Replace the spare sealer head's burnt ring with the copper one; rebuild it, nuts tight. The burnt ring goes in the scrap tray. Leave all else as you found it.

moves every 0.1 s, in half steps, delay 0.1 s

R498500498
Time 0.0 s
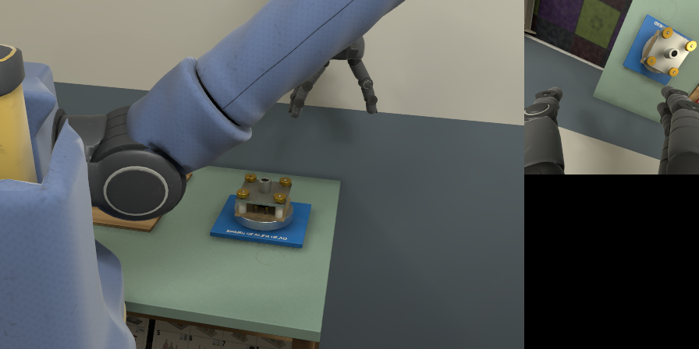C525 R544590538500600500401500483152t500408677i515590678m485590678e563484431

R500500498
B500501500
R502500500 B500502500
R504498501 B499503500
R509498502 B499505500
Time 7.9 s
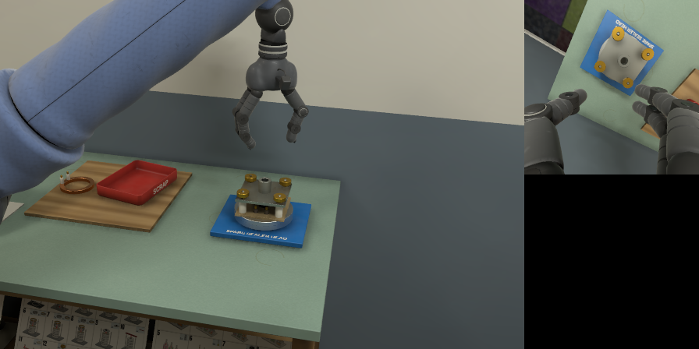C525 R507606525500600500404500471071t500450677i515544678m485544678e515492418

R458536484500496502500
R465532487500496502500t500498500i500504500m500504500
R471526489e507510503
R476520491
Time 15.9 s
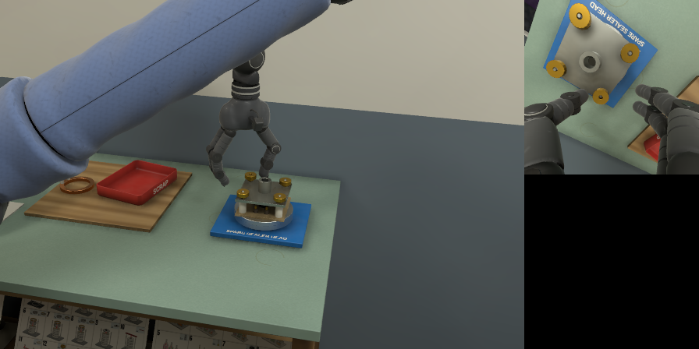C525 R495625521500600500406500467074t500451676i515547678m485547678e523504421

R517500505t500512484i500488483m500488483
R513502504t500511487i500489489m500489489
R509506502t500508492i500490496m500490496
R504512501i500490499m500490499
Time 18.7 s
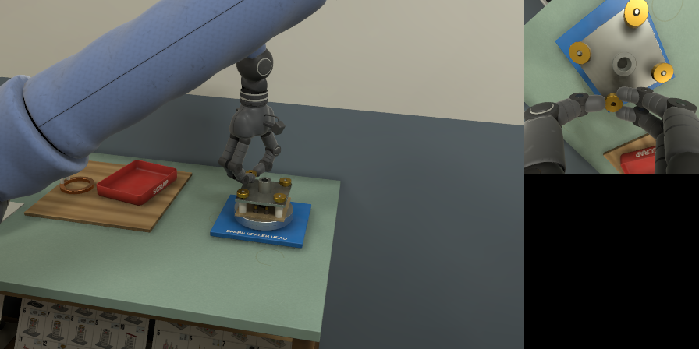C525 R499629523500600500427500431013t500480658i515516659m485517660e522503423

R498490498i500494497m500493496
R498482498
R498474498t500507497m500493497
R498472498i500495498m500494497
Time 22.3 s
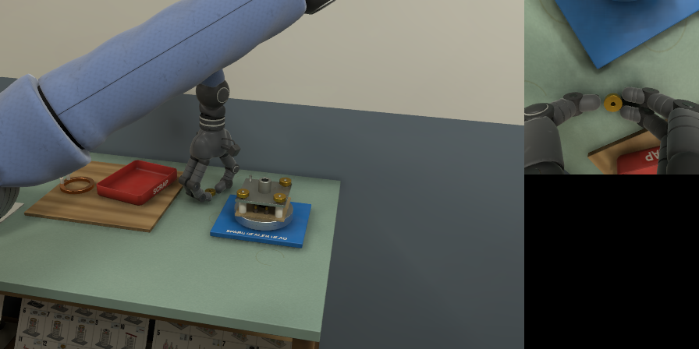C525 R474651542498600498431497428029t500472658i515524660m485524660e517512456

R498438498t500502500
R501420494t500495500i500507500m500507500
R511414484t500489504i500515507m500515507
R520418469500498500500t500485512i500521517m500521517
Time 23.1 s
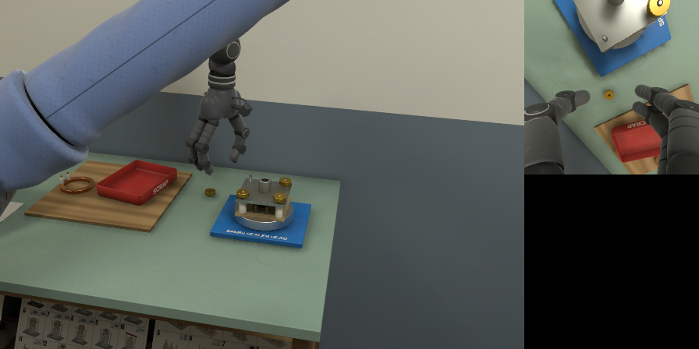C525 R481623533498600499432498427072t500452675i515547677m485547677e516498436

R555470426
R560482421498498498500
R563492418500496498500e503492412
R563498416
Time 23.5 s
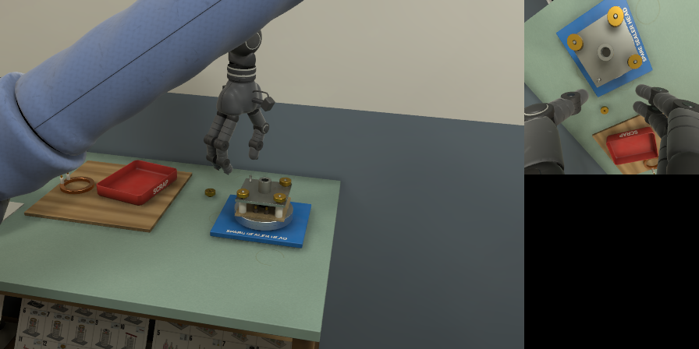C525 R494615518499600500433499426074t500451677i515548678m485548678e519497415

R561500417500498498500
R553504428
R542508443497498496500
R529512462
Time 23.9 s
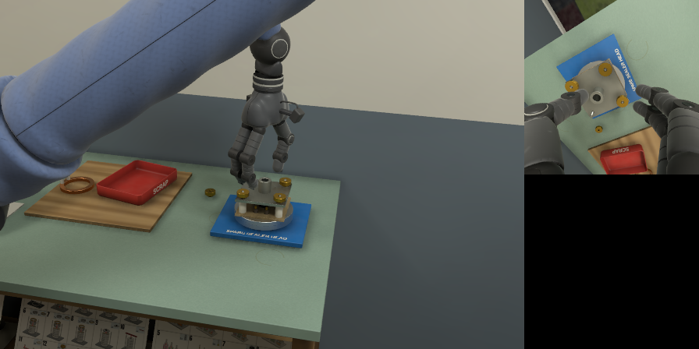C525 R507615501499600501434500425074t500451677i515548678m485548678e519496396

R516516476
R506510489
R501504496
hold
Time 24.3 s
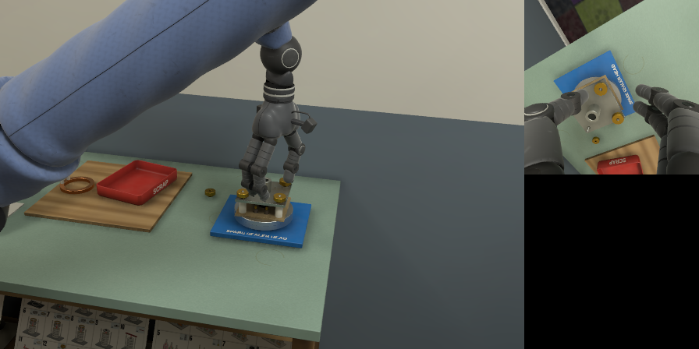C525 R511618495500600500435500424074t500451677i515548678m485548678e518496391

hold
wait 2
R498500500
hold
hold
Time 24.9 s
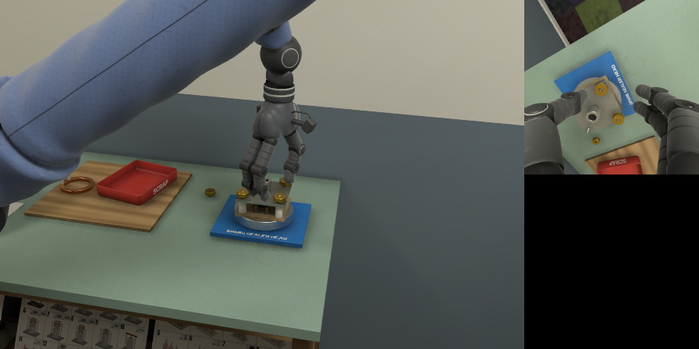C525 R511618495500600500435500424074t500451677i515548678m485548678e518495392

R498502498
R496510499
R496520499
R498528498
R498530498502498500500
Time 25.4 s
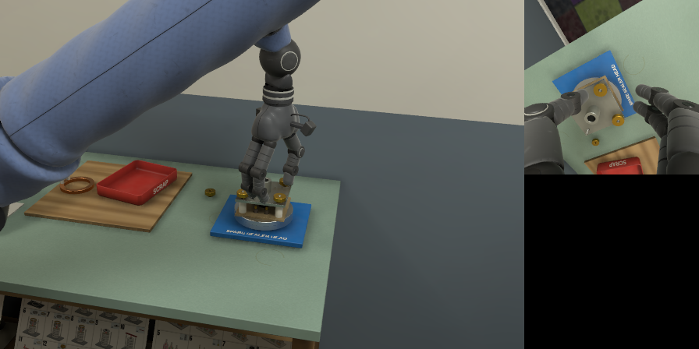C525 R511620495500600500435500424074t500451677i515548678m485548678e519497392

R498526498
R493516497
R469506496
R443502491
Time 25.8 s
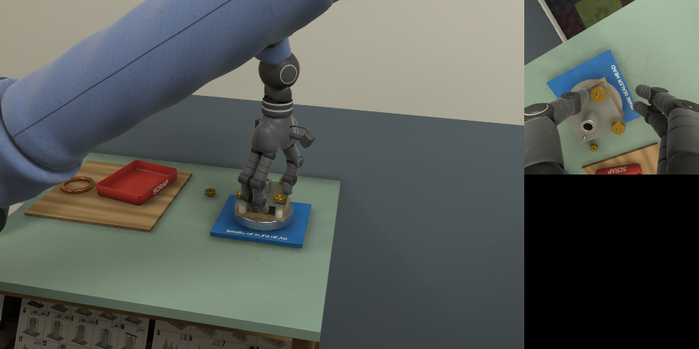C525 R511626495500600500435500424074t500451677i515548678m485548678e521499393

R445500480
R465502468
R494500460t500504499
R518500460
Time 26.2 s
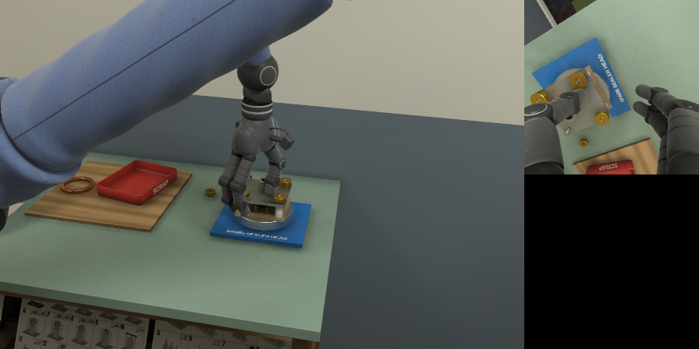C525 R501626492501600501435501424075t500450677i515548678m485548678e521499391

R542500467t500501500
R554500485t500497501
R549500509t500494501
R532500528500502500500t500490501
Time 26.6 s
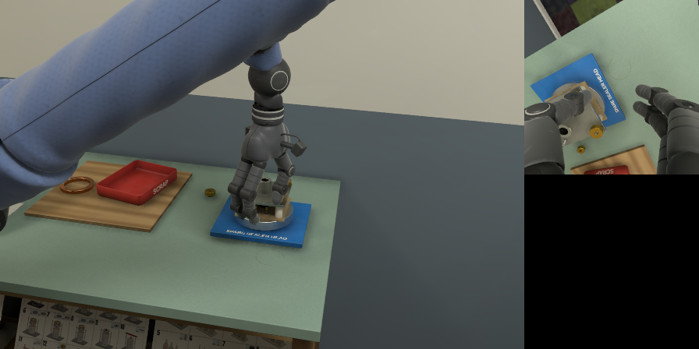C525 R508626485500600500436500423066t500459676i515548678m485548678e519498384

R504500540t500489501
R478500541t500490501
R453502532t500494501
R443504513t500500501
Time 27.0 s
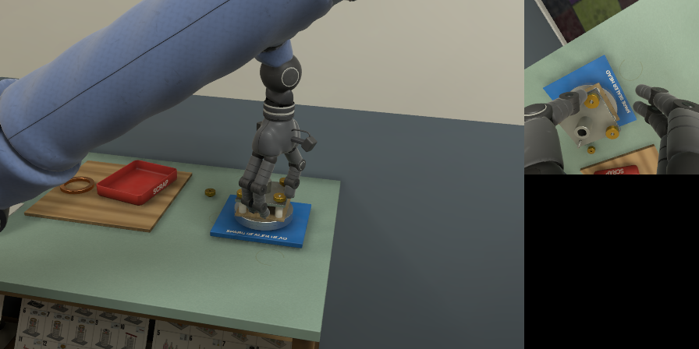C525 R511625492500600501434500425079t500446677i515548678m485548678e521499390

R451502489t500504500
R466500472t500507500
R493500463t500508499
R520500459t500508499
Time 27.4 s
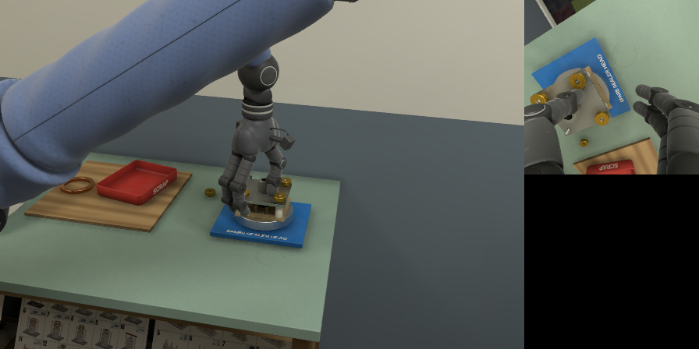C525 R501626492501600501435501424080t500445677i515548678m485548678e521499391

R544502467
R558502482
R550500506t500495501
R532500526t500491501
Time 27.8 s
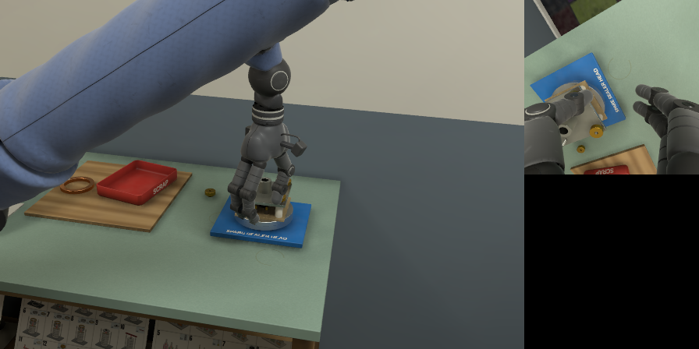C525 R508626485500600501436500423066t500460675i515548678m485548678e519498384

R504500540t500490501
R478500543t500490501
R453502532t500493501
R443502513t500500501
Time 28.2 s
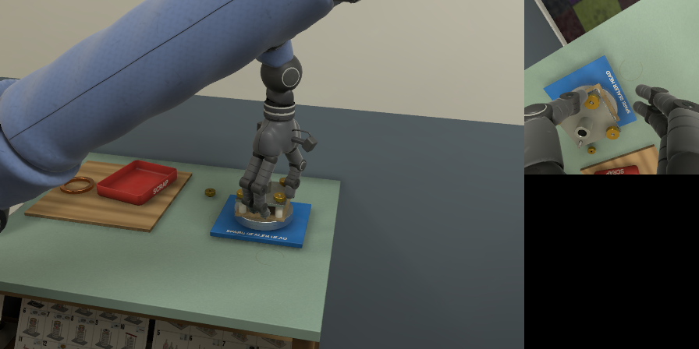C525 R511625492500600501434500425078t500447676i515548678m485548678e521499390

R449502490t500504500
R464502472t500507500
R492500461t500509500
R520500459t500508500
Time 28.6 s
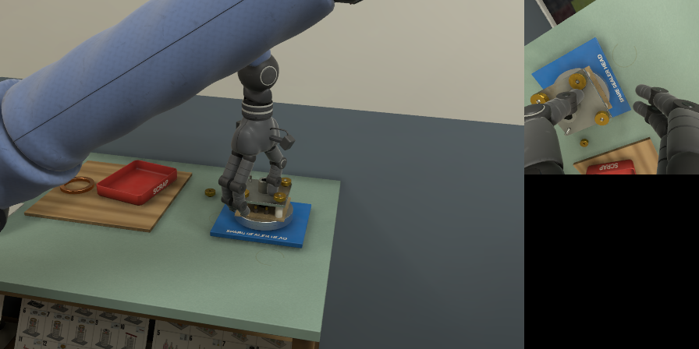C525 R501626492501600501435501424081t500444677i515548678m485548678e521500391

R544500467t500506500
R556502483
R551500508t500495500
R534500528t500491500
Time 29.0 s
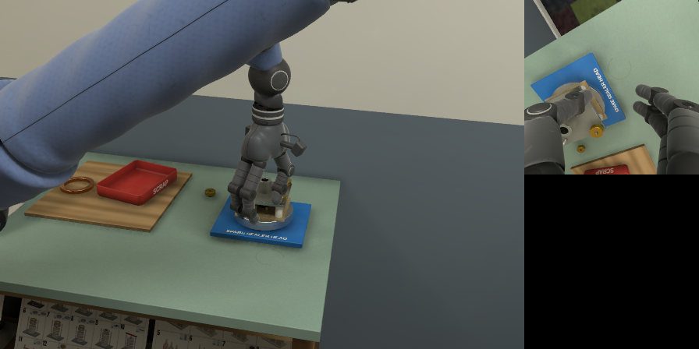C525 R508626485500600501436500424066t500460676i515548678m485548678e520499384

R504500540t500490501e506502542
R478500541t500490501
R453500532t500494500
R442502514
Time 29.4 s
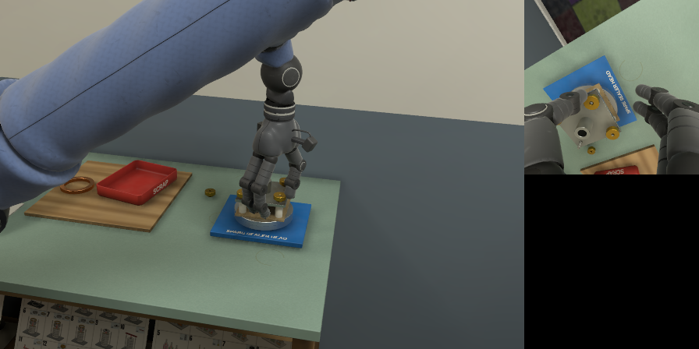C525 R511625492500600500434500425078t500447677i515548678m485548678e521499390

R449502490t500504500
R466500472t500507500
R494500460t500508500
R520500457t500507500
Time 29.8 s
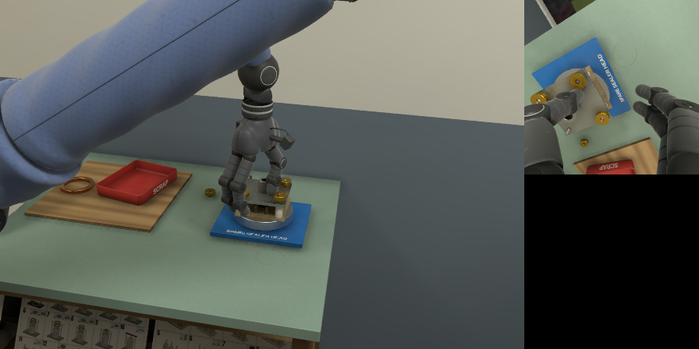C525 R501626492500600501435501424080t500446677i515548678m485548678e521499391

R544500467t500505500
R556500485
R549500509t500495501
R532500526t500491501
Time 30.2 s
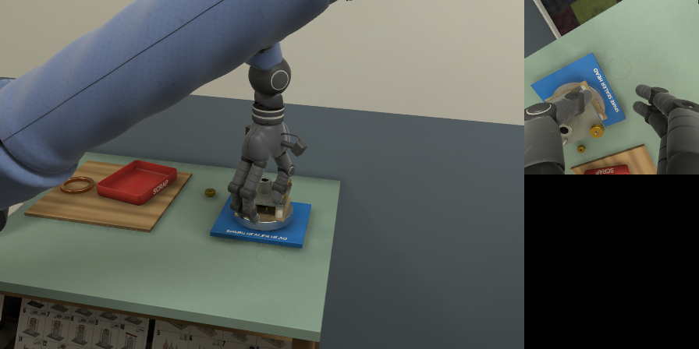C525 R508626485500600501436500424065t500460676i515548678m485548678e519498384

R504500540t500490501
R484500544t500489501
R483500538t500493500
R498502523t500499500
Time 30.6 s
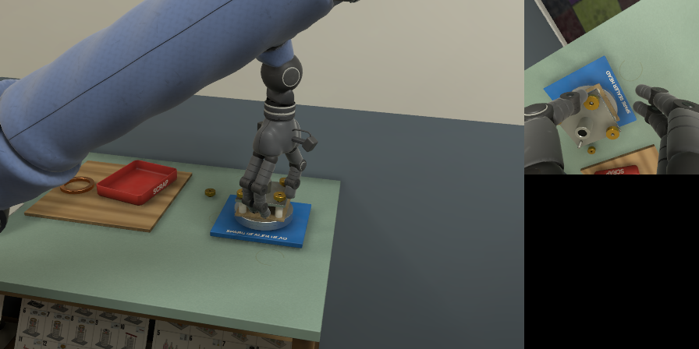C525 R511625492500600500434500425078t500448677i515548678m485548678e521499390

R506500511t500502500
R503500504t500504500
hold
hold
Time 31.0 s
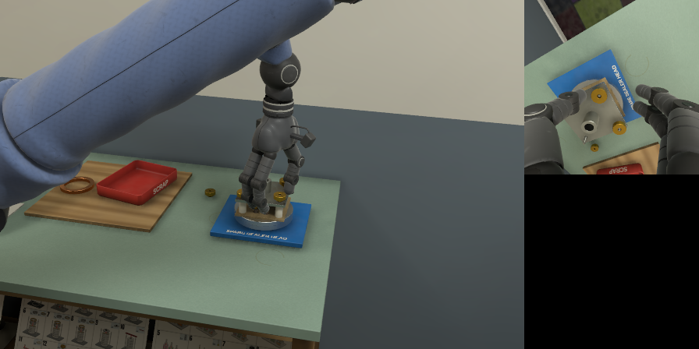C525 R511625496500600500435500424077t500448677i515548678m485548678e522500393

R468500494
R438500488
R443498479
R463500469t500505499
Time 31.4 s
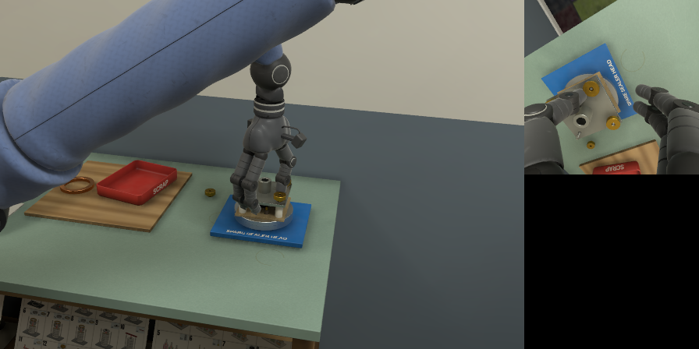C525 R505625495500600501435501424079t500447677i515548678m485548678e522500393

R494500460t500506499
R520500457
R542500467t500501500
R554500485
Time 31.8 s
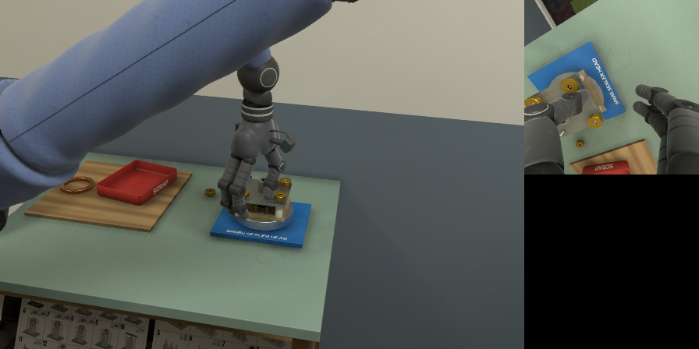C525 R502625488500600501436501423070t500455676i515548678m485548678e520499386

R549500509t500495501
R534500526t500491501
R505502538t500490501
R484502542t500491501
